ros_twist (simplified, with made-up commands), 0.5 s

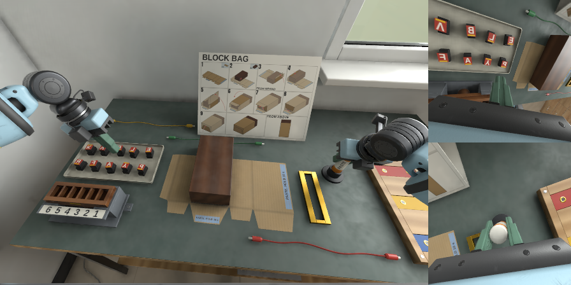R 532 -401 76, 41 -8 -91, -21 -98 0, 27. L 532 290 132, -4 -34 -94, -10 -94 34, 0. Base. Head 0 49. Camera 177 0 563, 66 0 -75, 0 -100 0

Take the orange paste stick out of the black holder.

right_twist: {linear: {x: -0.008, y: 0.002, z: 0.060}, angular: {x: -0.03, y: -0.17, z: 0.00}}
right_gripper: {position: 0.000}
left_twist: {linear: {x: 0.000, y: 0.000, z: 0.000}, angular: {x: 0.00, y: 0.00, z: 0.00}}
left_gripper: {position: 0.000}
cmd_vel: {linear: {x: 0.000, y: 0.000}, angular: {z: 0.000}}
head: {pan: 0.00, tilt: 0.00}
